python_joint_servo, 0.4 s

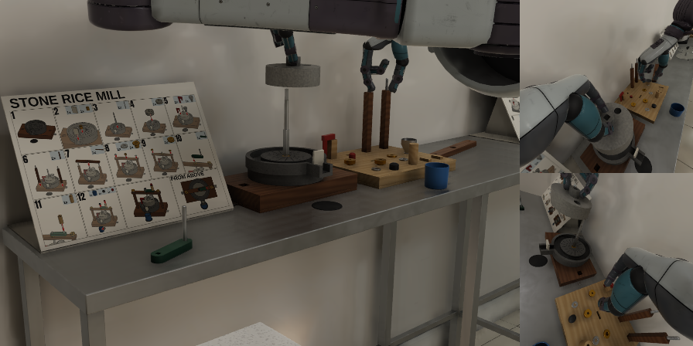R joints 121 70 -89 114 89 -56 5, 689 -272 242, 0 0 -100, 76 65 0, 16, tips 21 33 153, 23 84 155, 9 55 93. L joints 121 49 -83 111 91 -54 35, 694 23 326, -15 -30 -94, -81 58 -6, 11, tips 20 -37 153, 23 -82 155, 9 -56 79. Torso joints 430. Base. Camera -373 957 419, 76 -60 -25, -62 -78 0
right.servo_j([2.112, 1.215, -1.561, 1.993, 1.556, -0.970, 0.092])
right.gripper.move(0.016)
right.move_thumb(0.021, 0.033, 0.153)
right.move_index(0.023, 0.084, 0.155)
right.move_middle(0.009, 0.055, 0.093)
left.servo_j([2.120, 0.850, -1.449, 1.946, 1.589, -0.945, 0.605])
left.gripper.move(0.011)
left.move_thumb(0.020, -0.037, 0.153)
left.move_index(0.023, -0.082, 0.155)
left.move_middle(0.009, -0.056, 0.079)
torso.move(0.430)
base.move(0.000, 0.000, 0.000)

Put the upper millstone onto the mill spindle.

right.servo_j([2.110, 1.217, -1.562, 1.995, 1.555, -0.968, 0.093])
right.move_middle(0.009, 0.054, 0.092)
left.servo_j([2.124, 0.768, -1.442, 1.823, 1.605, -0.953, 0.569])
left.gripper.move(0.000)
left.move_thumb(0.027, -0.073, 0.138)
left.move_index(0.030, -0.045, 0.140)
torso.move(0.431)
